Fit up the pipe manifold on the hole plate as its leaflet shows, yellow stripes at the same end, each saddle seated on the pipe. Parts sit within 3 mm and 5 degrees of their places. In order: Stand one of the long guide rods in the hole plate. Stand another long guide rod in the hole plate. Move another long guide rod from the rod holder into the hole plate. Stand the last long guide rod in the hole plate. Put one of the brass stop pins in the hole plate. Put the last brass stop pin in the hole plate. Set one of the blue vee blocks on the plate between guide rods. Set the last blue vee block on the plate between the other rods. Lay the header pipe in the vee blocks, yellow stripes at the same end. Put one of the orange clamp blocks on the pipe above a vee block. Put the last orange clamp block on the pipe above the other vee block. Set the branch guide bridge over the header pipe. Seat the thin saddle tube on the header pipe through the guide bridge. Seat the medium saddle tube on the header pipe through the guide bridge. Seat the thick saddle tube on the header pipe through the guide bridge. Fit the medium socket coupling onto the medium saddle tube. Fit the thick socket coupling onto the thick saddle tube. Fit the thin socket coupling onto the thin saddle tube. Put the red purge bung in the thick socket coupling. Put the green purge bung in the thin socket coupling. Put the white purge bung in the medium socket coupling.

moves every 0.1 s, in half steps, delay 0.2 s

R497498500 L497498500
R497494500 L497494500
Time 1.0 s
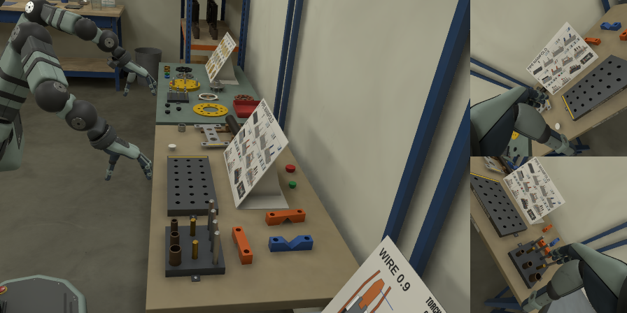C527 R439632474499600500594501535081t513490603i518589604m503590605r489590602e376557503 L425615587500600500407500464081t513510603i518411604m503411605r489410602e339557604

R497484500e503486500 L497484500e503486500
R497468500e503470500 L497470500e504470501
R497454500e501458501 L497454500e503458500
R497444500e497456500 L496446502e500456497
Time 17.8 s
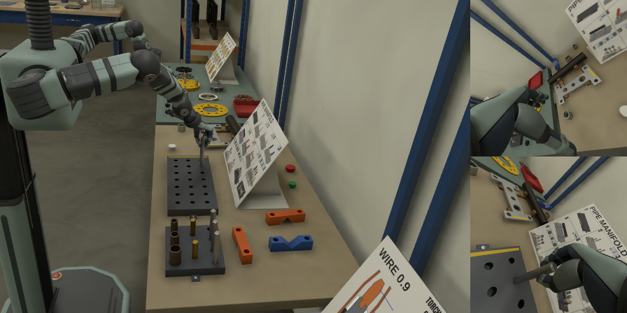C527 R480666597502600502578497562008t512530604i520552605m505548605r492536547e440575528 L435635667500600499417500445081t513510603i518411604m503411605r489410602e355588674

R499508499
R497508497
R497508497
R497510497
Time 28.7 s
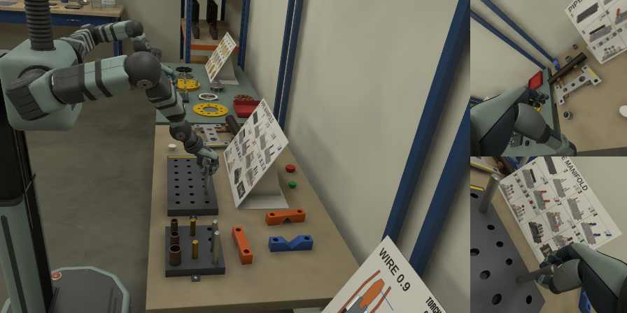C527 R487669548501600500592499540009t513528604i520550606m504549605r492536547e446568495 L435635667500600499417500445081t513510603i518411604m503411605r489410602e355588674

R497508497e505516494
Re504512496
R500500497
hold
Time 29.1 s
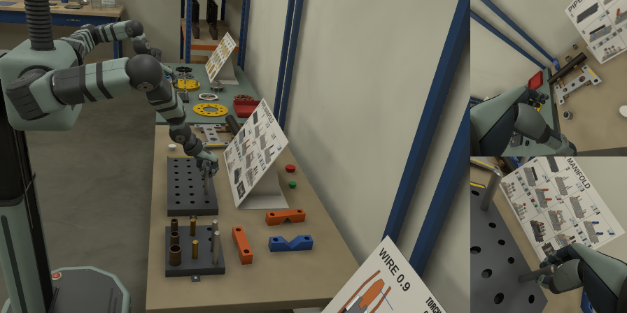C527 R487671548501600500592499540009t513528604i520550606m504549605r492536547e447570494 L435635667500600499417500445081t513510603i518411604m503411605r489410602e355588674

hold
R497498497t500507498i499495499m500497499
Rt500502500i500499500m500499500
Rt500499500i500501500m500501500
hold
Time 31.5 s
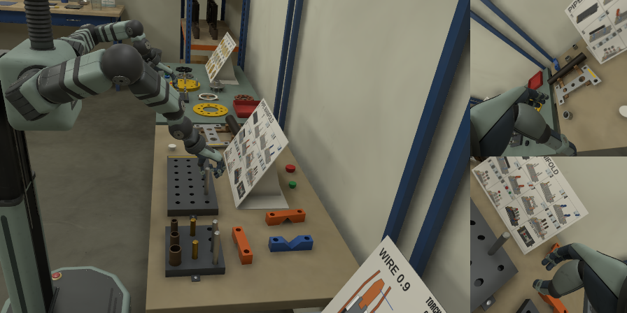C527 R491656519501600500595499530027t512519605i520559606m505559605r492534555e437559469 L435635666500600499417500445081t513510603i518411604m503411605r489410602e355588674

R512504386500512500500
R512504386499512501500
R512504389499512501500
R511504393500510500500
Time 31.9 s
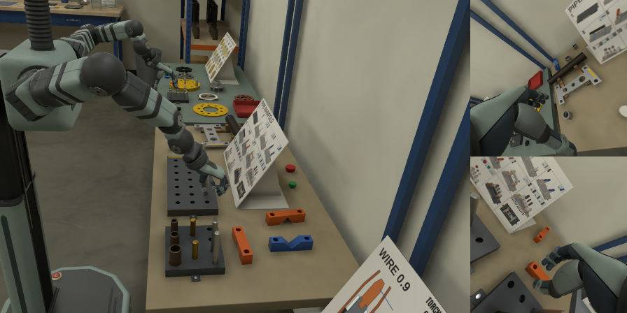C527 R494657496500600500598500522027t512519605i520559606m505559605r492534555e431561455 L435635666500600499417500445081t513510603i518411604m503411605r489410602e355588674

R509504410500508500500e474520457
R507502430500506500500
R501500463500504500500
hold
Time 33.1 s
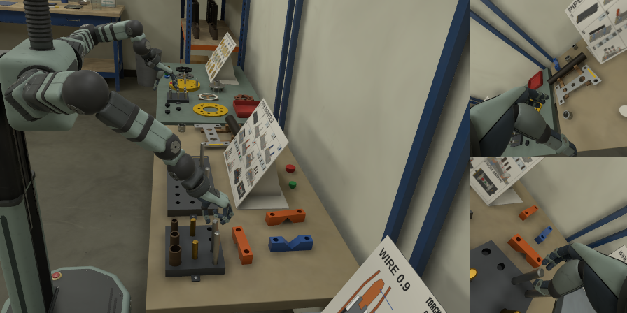C527 R497668476499600500599501515027t512520605i520559606m505559605r492534555e428569447 L435635666500600499417500445081t513510603i518411604m503411605r489410602e355588674

R497514500i500494500m500495500
Rt500505500i500494500m500494500
Rt500505500i500494500m500494500
Rt500505500i500494500m500494500
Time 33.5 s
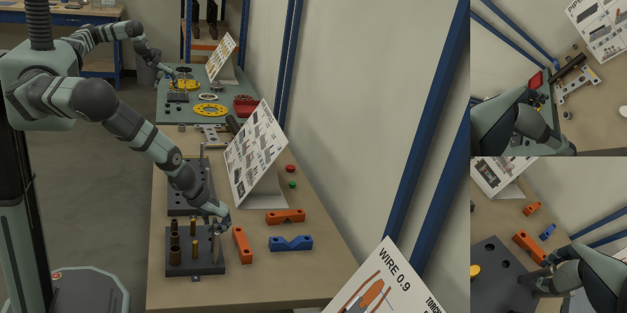C527 R497671476500600500599500515014t513526605i520552606m505552606r492534555e430572448 L435635666500600499417500445081t513510603i518411604m503411605r489410602e355588674

Rt500500499i500495500m500494500
R499500499t500504499i499497499m500498499
Rt501510497i499496498m500498498r500500499
Rt501515495i499496497m499497497r500500497
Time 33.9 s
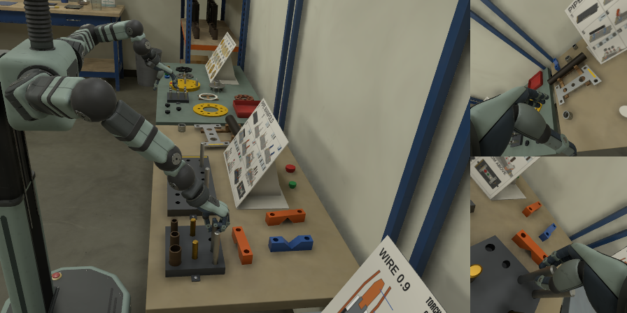C527 R498671476500600500599500515010t513525605i520548606m506549606r492534555e430572448 L435635666500600499417500445081t513510603i518411604m503411605r489410602e355588674

Rt501514496i499495498m499496498
R499496499i499494498m500494498r500500498
R499488499t501511497i499493498r500500498
R499476499m500494497r500500498
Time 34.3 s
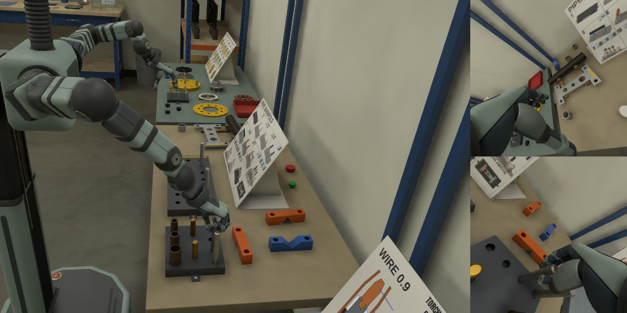C527 R498671476499600500599500515009t513528604i520550606m505550606r492534552e430572448 L435635666500600499417500445081t513510603i518411604m503411605r489410602e355588674

R497452500
R495436509500498500500t501512496r500500498
R485436540500492500500
R473454573500486500500
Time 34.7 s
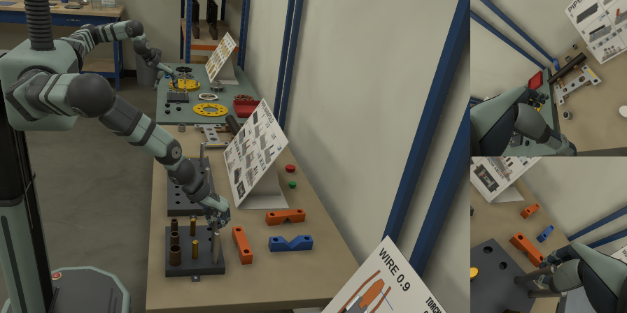C527 R497663476500600500599500515009t513528604i521549606m505549605r492534550e427567447 L435635666500600499417500445081t513510603i518411604m503411605r489410602e355588674

R464474598500482500500r500501498e512478528
R462488609500480500500e523486537
R461496611500480500500e530488547
R461498611500480500500e535488557
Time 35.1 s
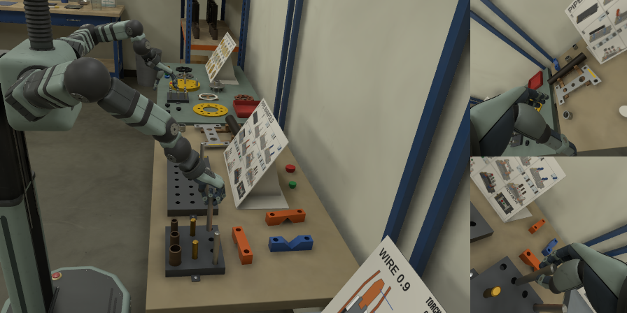C527 R491657494500600500596500527009t513528604i521549606m505549605r492535548e428561452 L435635666500600499417500445081t513510603i518411604m503411605r489410602e355588674

R459500609500478500500r500501499e535490559
R459498612500478500500e534492567
R459498609500480500500
R459498609501480501500
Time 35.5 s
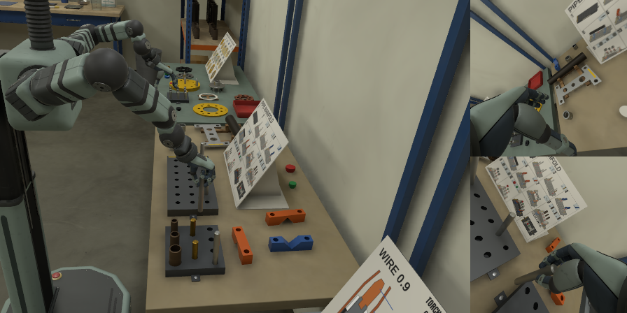C527 R483657518500600499591501541008t513528604i521549606m505549605r492536547e435559464 L435635666500600499417500445081t513510603i518411604m503411605r489410602e355588674

R459498612501478501500
R459498609500478500500
R459500609501478499500
R459498609501480499500
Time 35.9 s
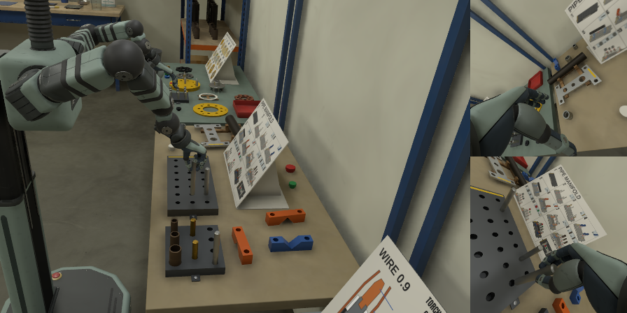C527 R474657541499600499584501555008t513528604i521549606m505549605r492536547e440557481 L435635667500600499417500445081t513510603i518411604m503411605r489410602e355588674

R459498609501480499500e512510584
R459498609500478500500e506512582
R461498608500478500500t502512497i498493498e501514582
R461500608500478500500
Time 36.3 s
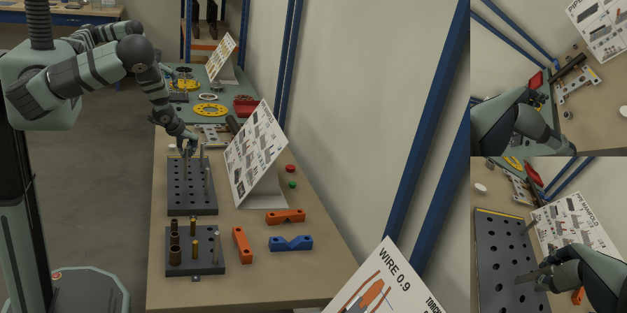C527 R466657564500600499575501567008t513528604i521549606m505549605r492536547e442558499 L435635667500600499417500445081t513510603i518411604m503411605r489410602e355588674

R459502606501480499500
R460508602503480500500
R467516583501484501500
R477522558500488500500
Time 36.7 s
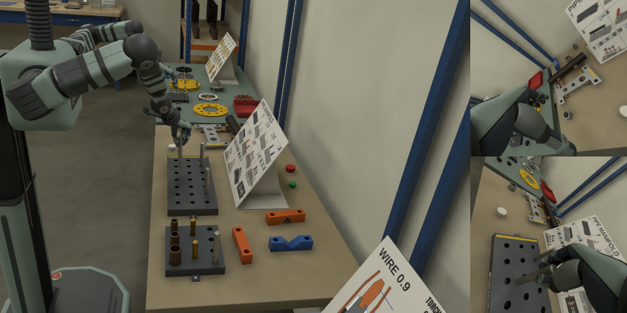C527 R458659586500600499564501577009t513528605i520549606m505549605r492536547e440562516 L435635667500600499417500445081t513510603i518411604m503411605r489410602e355588674

R488516527
hold
hold
hold
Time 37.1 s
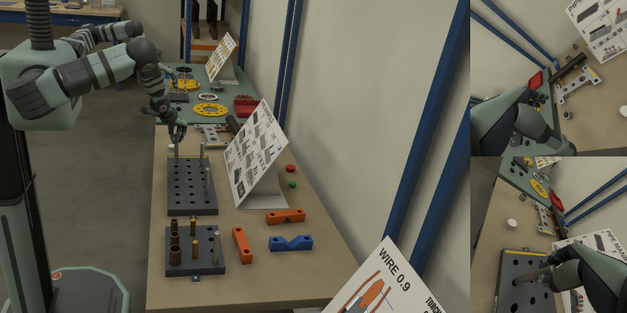C527 R455662595500600499559501580009t513528605i520549606m505549605r492536547e439566523 L435635667500600499417500445081t513510603i518411604m503411605r489410602e355588674

hold
hold
hold
hold
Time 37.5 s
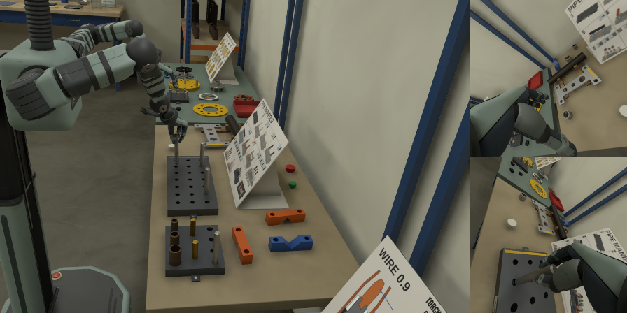C527 R455662594500600499559501580009t513528605i520549606m505549605r492536547e439566523 L435635667500600499417500445081t513510603i518411604m503411605r489410602e355588674

R498496496
R500496494
hold
hold
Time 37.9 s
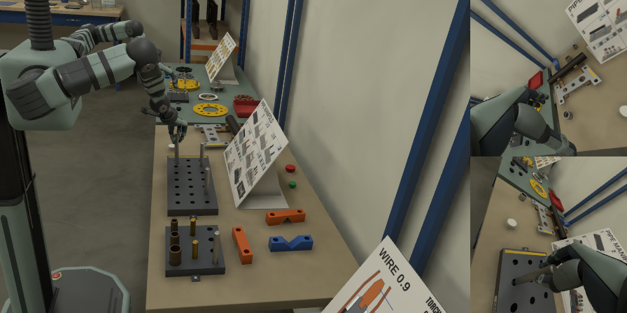C527 R456662594500600499560501580009t513528605i520549606m505549605r492536547e439565523 L435635667500600499417500445081t513510603i518411604m503411605r489410602e355588674

hold
R497498497
R498502496503500503500
R497506494504500504500
R498508493
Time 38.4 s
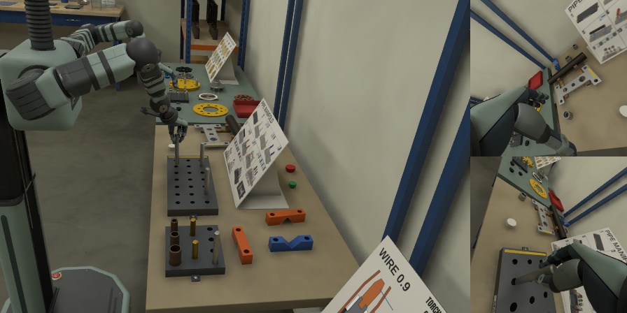C527 R455662594499600500559501580009t513528605i520549606m505549605r492536547e440566522 L435635667500600499417500445081t513510603i518411604m503411605r489410602e355588674

R498510496501500501500
R499508499
R497504500
R497504497
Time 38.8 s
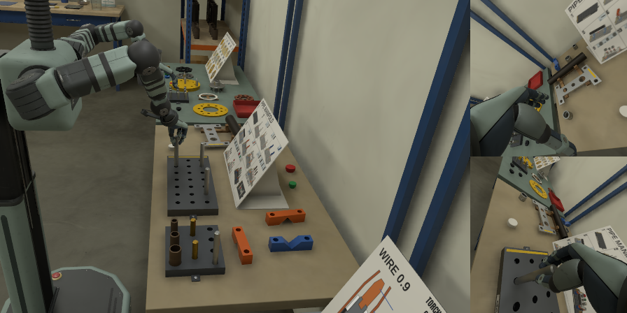C527 R456665594498600501560501580009t513528605i520549606m505549605r492536547e441568522 L435635667500600499417500445081t513510603i518411604m503411605r489410602e355588674

R497504497t502512495i498493497m500495498
R497506497
R497508497
R498510496
